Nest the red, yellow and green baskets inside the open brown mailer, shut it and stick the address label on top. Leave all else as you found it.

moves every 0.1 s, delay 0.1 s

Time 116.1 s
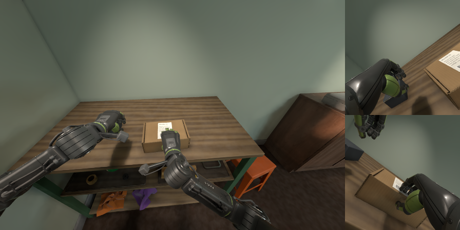C538 R492606336489579561488438578032t515524624i521570626m505570625r487570622l473572609e562624267 L444587339500587550501550413020t515471624i521436625m504436625r488434622l473432609e380587262 E500537

R520469494497498500500m500499500e507491513
R536474499495496499500m499501500e525488514
R546478503494495498500e535486511
R549479504493494498500
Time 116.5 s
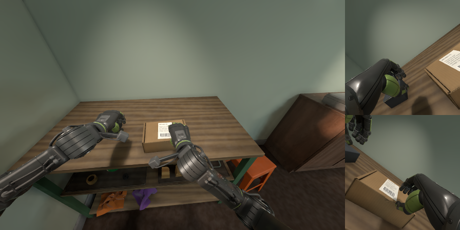C538 R502596335488582556484442580031t515524624i521570626m504569625r487570622l473572609e567621271 L444587339500587550501550413020t515471624i521436625m504436625r488434622l473432609e381587262 E500537

R549479504493494498500
R548479503493495498500
R548479504494495498500
R545481503494495498500
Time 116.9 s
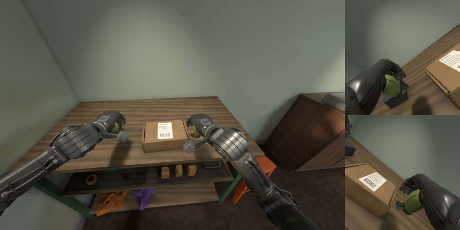C538 R523587336487587547476452584032t515524624i521570626m504570625r487570622l473572609e583614273 L443587339500587550501550413020t515471624i521436625m504436625r488434622l473432609e380587262 E500537

R528488501496497499500
R509495499
hold
R499499499500500500500
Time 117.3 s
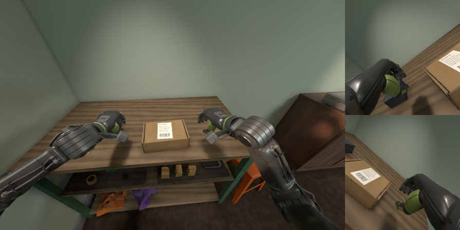C538 R533584337486590542472456585032t515524624i521570626m504570625r487570622l473572609e592608273 L443587339500587550501550413020t515471624i521436625m504436625r488434622l473432609e380587262 E500537

hold
hold
hold
hold
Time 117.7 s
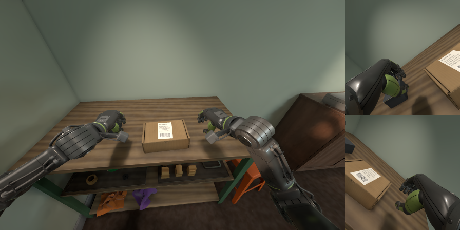C538 R533584337486590542472456585032t515524624i521570626m504570625r487570622l473572609e592608273 L443587339500587550501550413020t515471624i521436625m504436625r488434622l473432609e380587262 E500537

hold
hold
hold
hold
